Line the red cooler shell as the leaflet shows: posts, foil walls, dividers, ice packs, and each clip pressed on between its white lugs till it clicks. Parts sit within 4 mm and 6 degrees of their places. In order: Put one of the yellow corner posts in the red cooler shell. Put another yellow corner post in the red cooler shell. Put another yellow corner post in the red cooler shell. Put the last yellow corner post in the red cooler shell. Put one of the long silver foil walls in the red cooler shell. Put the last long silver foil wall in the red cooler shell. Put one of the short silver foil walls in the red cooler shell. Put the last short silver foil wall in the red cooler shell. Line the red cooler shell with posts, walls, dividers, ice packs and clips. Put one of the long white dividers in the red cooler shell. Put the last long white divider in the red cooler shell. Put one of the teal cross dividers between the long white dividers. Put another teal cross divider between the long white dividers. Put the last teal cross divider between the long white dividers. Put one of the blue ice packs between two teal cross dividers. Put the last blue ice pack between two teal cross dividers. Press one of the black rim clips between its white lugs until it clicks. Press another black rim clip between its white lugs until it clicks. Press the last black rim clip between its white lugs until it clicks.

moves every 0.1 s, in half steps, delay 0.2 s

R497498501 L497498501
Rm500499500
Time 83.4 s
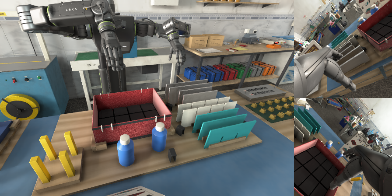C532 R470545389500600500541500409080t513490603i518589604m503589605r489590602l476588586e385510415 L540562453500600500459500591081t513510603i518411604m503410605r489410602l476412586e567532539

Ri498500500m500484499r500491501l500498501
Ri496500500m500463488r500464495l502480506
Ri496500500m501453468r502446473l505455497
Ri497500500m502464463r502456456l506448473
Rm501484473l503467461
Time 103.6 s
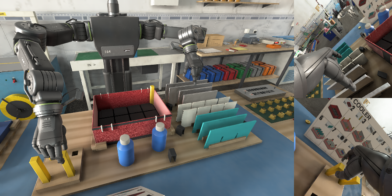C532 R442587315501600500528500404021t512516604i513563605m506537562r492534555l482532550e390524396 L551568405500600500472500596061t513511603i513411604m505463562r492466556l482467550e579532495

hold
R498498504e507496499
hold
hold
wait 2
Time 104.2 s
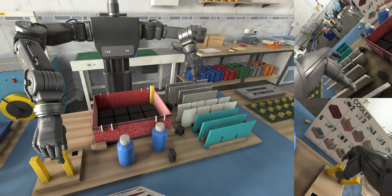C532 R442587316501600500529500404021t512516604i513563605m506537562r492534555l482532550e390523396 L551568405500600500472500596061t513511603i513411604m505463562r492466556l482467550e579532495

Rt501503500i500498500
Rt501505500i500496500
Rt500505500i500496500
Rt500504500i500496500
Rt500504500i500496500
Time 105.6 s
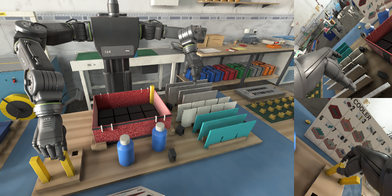C532 R442587316501600500528500404006t513526605i513554605m506537562r492534555l482532550e390523396 L551568405500600500472500596061t513511603i513411604m505463562r492466556l482467550e579532495

R498462504t501513496m500500497r500500498l501500498
R499432502r500500498
R501408503m500500497r500500498l500500498
R499384502r499500498l500500498
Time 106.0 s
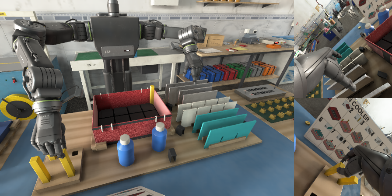C532 R442585316501600500528500404005t513527604i513552605m506537558r492534553l483532548e390522396 L551568405500600500472500596061t513511603i513411604m505463562r492466556l482467550e579532495

R500372504e503444508
R507374509m500500498r500500498l500500498e507442509
R517388516
R535414530
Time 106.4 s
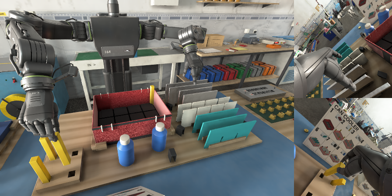C532 R442568316501600500528499404005t513527604i513552605m506537556r492534550l483533546e388515397 L551568405500600500472500596061t513511603i513411604m505463562r492466556l482467550e579532495

R555440543m500501498r500501498l500501499
R580466558
R596482570499500497500e535470504
R606494578e541472505
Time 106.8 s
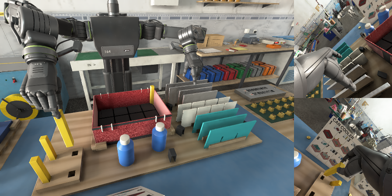C532 R449552320501600500528499404005t513527604i513553605m506537553r492534548l482533544e390507399 L551568405500600500472500596061t513511603i513411604m505463562r492466556l482467550e579532495

R611498582499500497500e550474504
R612500583499500497500t502513496r499501499l500501500e558478503
R612500583e564482503
R612500583499500497500e570484504
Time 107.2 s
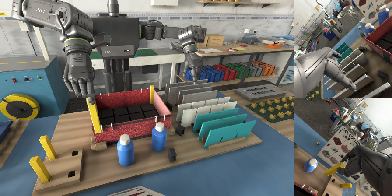C532 R466550333502600499528498404005t513527604i513553605m506538552r492535547l482534543e395502400 L551568405500600500472500596061t513511603i513411604m505463562r492466556l482467550e579533495

R611500582e577486507
R612500583499498497500e580490510
R611500582e586492513
R613500581500498496500e589496516
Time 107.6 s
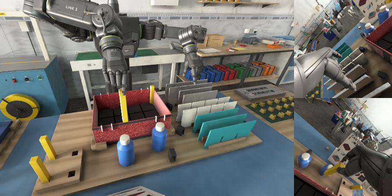C532 R485551346503600498528498404005t513527604i513553605m506538552r491536547l482534543e406498401 L551568405500600500472500596061t513511603i513411604m505463562r492466556l482467550e579532495

R611500580e594500520
R608502579e594504525
R602502576499500497500e588516523
R587506566e575528517
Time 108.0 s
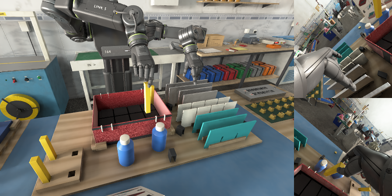C532 R503551359504600498529497404005t513527604i513553605m506538552r491536547l482534543e420497404 L551568405500600500472500596061t513511603i513411604m505463562r492466556l482467550e579532495

R569512553499500497500e559538510
R543520536e537544500
R524526521e520544493
R509522510e510536491
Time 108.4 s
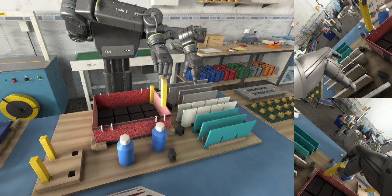C532 R518552369505600498529497404005t513527604i513553605m506538552r491536547l482534543e433500407 L551568405500600500472500596061t513511603i513411604m505463562r492466556l482467550e579532494

hold
hold
hold
hold
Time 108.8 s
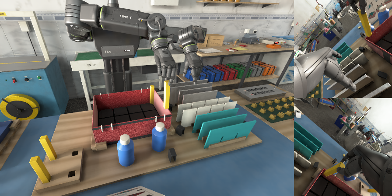C532 R520556371505600498529496404005t513527604i513553605m506538552r491536547l482534543e435505406 L551568405500600500472500596061t513511603i513411604m505463562r492466556l482467550e579532494

hold
hold
R496498500
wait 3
Rr500501500l501499501
hold
hold
Rl501499501
hold
Rl501499501
hold
hold
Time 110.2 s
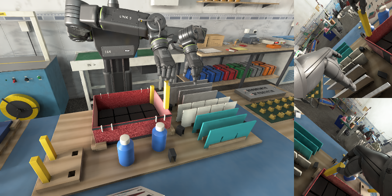C532 R520556371505600498529496404005t513527604i513553605m506538552r491536547l483532545e435506406 L551568405500600500472500596061t513511603i513411604m505463562r492466556l482467550e579532494

hold
R497534503494500498500e499530491
R498570504490500498500e500558485
R504596502490500498500e505588483
R510598498e514598488
R510590498e516598494
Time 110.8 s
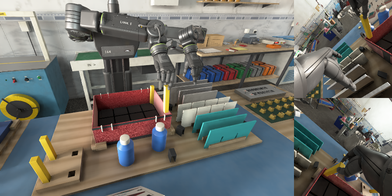C532 R520562371506600495529493404005t513527604i513553605m506538552r491536547l483532545e435509405 L551568405500600500472500596061t513511603i513411604m505463562r492466556l482467550e579533494

R508576497e512584498
R503558499e508560501
R500542500e507540503
R497532501e506530502
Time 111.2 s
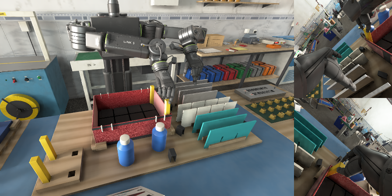C532 R522577370506600493529492405005t513527604i513553605m506538552r491536547l483532545e436524403 L551568405500600500472500596061t513511603i513411604m505463562r492466556l482467550e579533494

R499526502e507530503
R502522501501500503500e512528507
R503518499502500505500e518526510
R503514497504500506500
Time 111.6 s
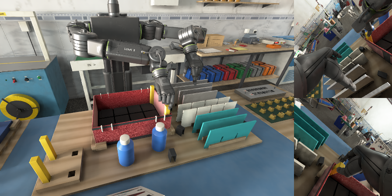C532 R522582370506600493529492405005t513527604i513553605m506538552r491536547l483532545e437530403 L551568405500600500472500596061t513511603i513411604m505463562r492466556l482467550e579533494

R503510499502500505500
hold
hold
hold
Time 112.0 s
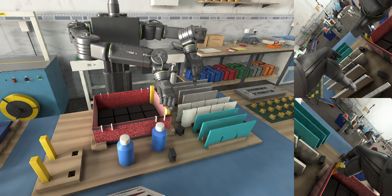C532 R523585370503600495529494404005t513527604i513553605m506538552r491536547l483532545e439533405 L551568405500600500472500596061t513511603i513411604m505463562r492466556l482467550e579533494

hold
R497498501t501507498i501494498
Rt500499500i500499500
Ri500501500
Rt500498500i500501500
Rt500498500i500502500
Rt500497500i500503500
Rt500492500i500508500m500499504r500498502l500500501
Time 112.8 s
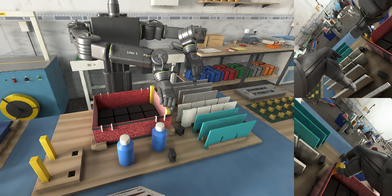C532 R523585369502600495529494404008t513525604i513555605m506538552r491536547l483532545e440533405 L551568405500600500472500596061t513511603i513411604m505463562r492466556l482467550e579533494

Rm500499505r500499502
Rm499500506r500498505l500501503
Rm499500505r500500504l500500503
Ri499500500m500500505r500500503l500500502
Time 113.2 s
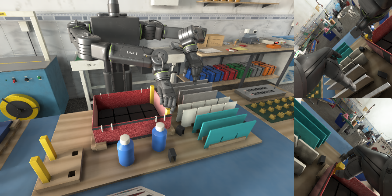C532 R523585369502600495529494404019t513518604i513562605m506537556r491535549l482532546e440533405 L551568405500600500472500596061t513511603i513411604m505463562r492466556l482467550e579533494

Rr500500502l500500501
Rm500500502l500500501
Rr500500502
Rl500500501
R497496503r500500501
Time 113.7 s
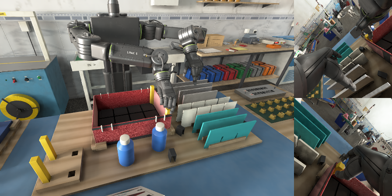C532 R523585369502600495529494404020t513517604i512563605m505537562r492534554l482532549e440533405 L551568405500600500472500596061t513511603i513411604m505463562r492466556l482467550e579533494

R497488503
R497472501r500499501l501500501
R490456498
R478442495
R455444487502500501500
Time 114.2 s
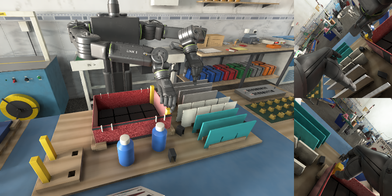C532 R523583369502600495529494404020t513517604i512563605m505537562r492534555l482532550e439533405 L551568405500600500472500596061t513511603i513411604m505463562r492466556l482467550e579533494

R429458478e438462471 Le499502497
R403476467e414450468
R381488458e399446468
R369494455504502502500e385458473
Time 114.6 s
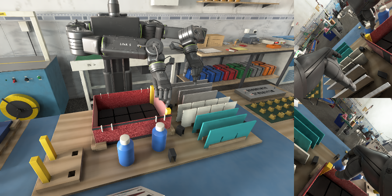C532 R516575367502600495529494404020t513517604i512563605m505537562r492534556l482532550e434528402 L551568405500600500472500596061t513511603i513411604m505463562r492466556l482467550e579533494

R363498454
R361498454
R361500454504500502500
R359500453e383498500
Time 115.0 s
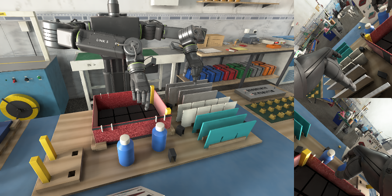C532 R496574359502600496528495404020t513517604i512563605m505537562r492534556l482532550e416521396 L551568405500600500472500596061t513511603i513411604m505463562r492466556l482467550e579533494

R361500454e386496508
R361500454504500502500e390502514
R363498454e396510519
R362498452
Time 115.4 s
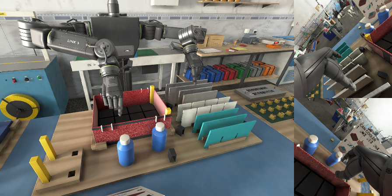C532 R474574351502600497528496404020t513517604i512563605m505537562r492534556l482532550e395520395 L551568405500600500472500596061t513511603i513411604m505463562r492466556l482467550e579533495

R363498454
R363498454501502503500
R363500454
R366500453503500503500e432506532
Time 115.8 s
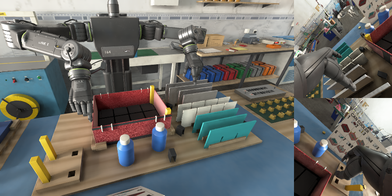C532 R452574343501600498529498404020t513517604i512563605m505537562r492534556l482532550e378522399 L551568405500600500472500596061t513511603i513411604m505463562r492466556l482467550e579533495

R371498456502500501500e442504529
R384504461502500501500e451504527
R405514468e465504522
R433530478e479510513
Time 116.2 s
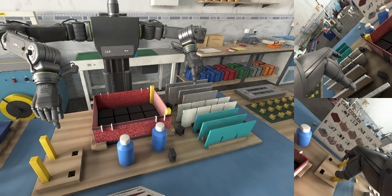C532 R430574335500600500528499404020t513517604i512563605m505537562r492534556l482532550e365523404 L550568405500600500472500596061t513511603i513411604m505463562r492466556l482467550e579533495

R460550487e491520505
R480560496
R491558501
R497544503
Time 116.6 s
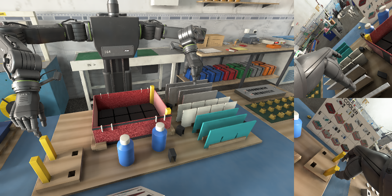C532 R420580331500600500528500404020t513517604i512563605m505537562r492534556l482532550e360524407 L550568405500600500472500596061t513511603i513411604m505463562r492466556l482467550e579533495

hold
R499510502
hold
hold
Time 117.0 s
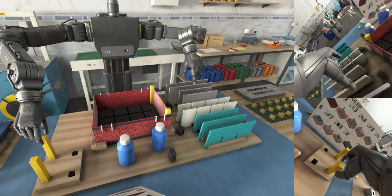C532 R419587331500600500528500404020t513517604i512563605m505537562r492534556l482532550e361528407 L550568405500600500472500596061t513511603i513411604m505463562r492466556l482467550e579533494

hold
hold
hold
R501498503
R503498503
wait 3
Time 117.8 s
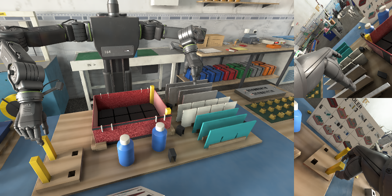C532 R419587331500600500528500404020t513517604i512563605m505537562r492534556l482532550e361528407 L550568405500600500472500596061t513511603i513411604m505463562r492466556l482467550e579533494

hold
Rt499505500i500494500
hold
Ri500494500
Rt500504500i500494500
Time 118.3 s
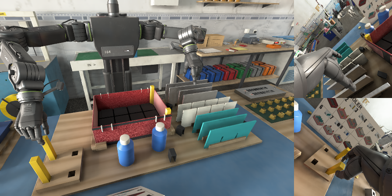C532 R419587331500600500528500404019t513517604i512562605m505537562r492534556l482532550e361528407 L550568405500600500472500596061t513511603i513411604m505463562r492466556l482467550e579533494

Rt500504500i500494500
Rt500504500i500494500
Rt500504500i501494500
Rt500501499i500496499
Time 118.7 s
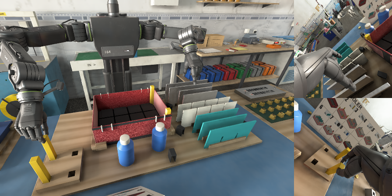C532 R419587331500600500528500404009t512523605i513553606m505537562r492534556l482532550e361528407 L550568405500600500472500596061t513511603i513411604m505463562r492466556l482467550e579533494

Rt501507498i501492497m500500499r500500499l500501499
Rt501512496i502488495m500500497r500500497l500500498
R499490502t502515496i502488496
R499472502i502488496m500500497l501500498
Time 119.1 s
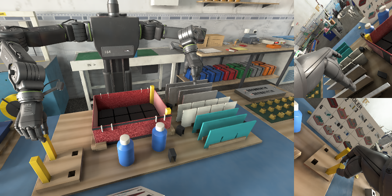C532 R419587331500600500528500404007t512524604i513550605m505537562r492534555l482533550e361528407 L550568405500600500472500596061t513511603i513411604m505463562r492466556l482467550e579533494

R499446502m500500497r500500498l501500498
R499418502r500500498
R499394502m500500497r500500498l500500498
R499376502e501452503
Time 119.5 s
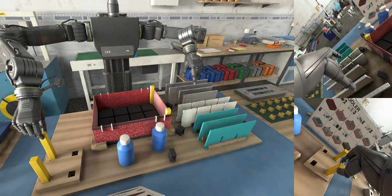C532 R419582331500600500528500404006t513525604i513550605m505537558r492534552l483533547e360527407 L550568405500600500472500596061t513511603i513411604m505463562r492466556l482467550e579533494

R501372507i502487495m500500498r500500498l500500498
R504380517m500500498r500500498
R508402527502494501500
R511430535502482501500
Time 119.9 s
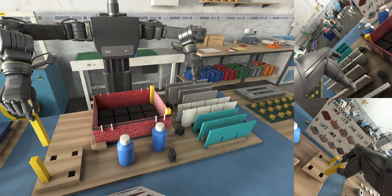C532 R419563331500600500528499404006t513525604i513550605m505537555r492533550l482533545e360520408 L550568405500600500472500596061t513511603i513411604m505463562r492466556l482467550e579533495

R514458543502468501500m500501498r500501499l500501499
R517474551502458501500
R521486559502454501500
R524492567504452502500
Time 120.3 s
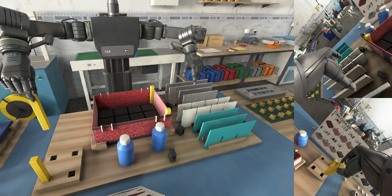C532 R421551336500600500538500408006t513525604i513550605m505538553r492534549l482533544e358516409 L551568405500600500472500596061t513511603i513411604m505463562r492466556l482467550e579533495

R526498572504450502500r500501499l500501499
R525500574504450500500e483500514
R527500575503450499500
R527500575503450499500
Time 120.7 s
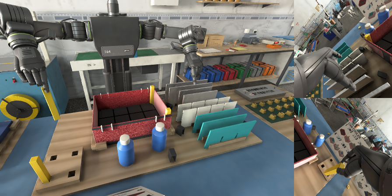C532 R425550347498600501562502421007t513525604i513550605m505538553r492535548l482534543e355517412 L550568405500600500472500596061t513511603i513411604m505463562r492466556l482467550e579533495

R527500575504450502500r499501499
R527500575504450502500
R527500575504452500500
R527502575504452500500
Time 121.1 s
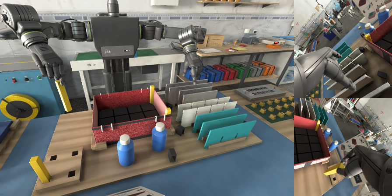C532 R429550359497600502581503442007t513525604i513550605m505538553r492535547l482535543e352517414 L550568405500600500472500596061t513511603i513411604m505463562r492466556l482467550e579533494

R527502575504450500500
R526502576504450502500
R527502575504450502500
R527500575504450502500
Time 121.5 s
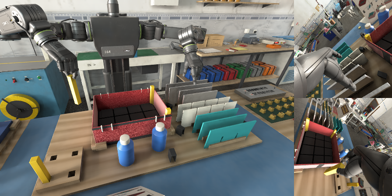C532 R434550371496600502594504466007t513525604i513550605m505538553r491536547l482535543e351518415 L550568405500600500472500596061t513511603i513411604m505463562r492466556l482467550e579533494

R527500575504450500500
R527500575504450500500e511500489
R527502575504452500500e514496488
R525502574504452502500
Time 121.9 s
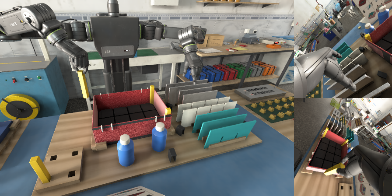C532 R438550383495600502600505493007t513525604i513550605m505538553r491536547l482535543e352519414 L550568405500600500472500596061t513511603i513411604m505463562r492466556l482467550e579533494

R524504567502456501500
R518508554502462501500
R514516539502472501500
R509526525
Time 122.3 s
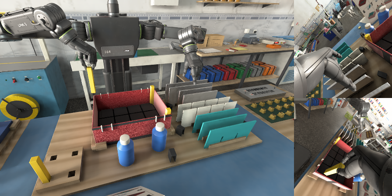C532 R442551394494600502598506520007t513525604i513550605m505538553r491536547l482535543e354518412 L550568405500600500472500596061t513511603i513411604m505463562r492466556l482467550e579533494

R504524517
R501516509
hold
hold
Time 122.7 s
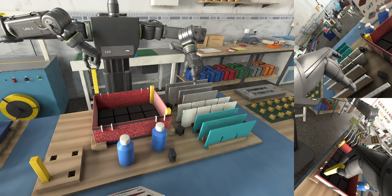C532 R443555398493600502596506529007t513525604i513550605m505538553r491536547l482535543e355520411 L551568405500600500472500596061t513511603i513411604m505463562r492466556l482467550e579533494

hold
R499500502l501499501
hold
hold
Rl501499501
hold
Rl501499501
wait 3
R494540504501494498500
R489580506501488498500
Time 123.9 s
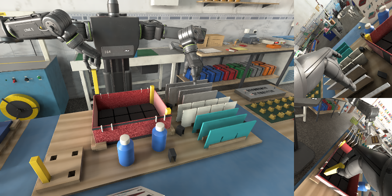C532 R443555398493600502596506529007t513525604i513550605m505538553r491536547l483533544e355520411 L551568405500600500472500596061t513511603i513411604m505463562r492466556l482467550e579533494

R485606509
R483604510e487536510
R485590511e487526510
R487576510
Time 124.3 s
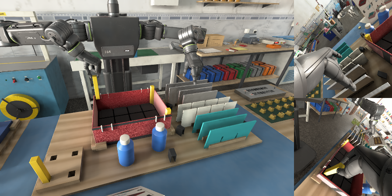C532 R442565399494600502594505533007t513525604i513550605m505538553r491536547l483533544e354525412 L551568405500600500472500596061t513511603i513411604m505463562r492466556l482467550e579533494

R492558508
R496544505
R497532503
R497526503498500499500
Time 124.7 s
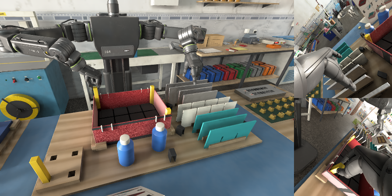C532 R440579400494600502594505534007t513525604i513550605m505538553r491536547l483533544e352529413 L550568405500600500472500596061t513511603i513411604m505463562r492466556l482467550e579533494

R496522505497500497500
R493518506494500493500
R493514506
R494510504496500494500
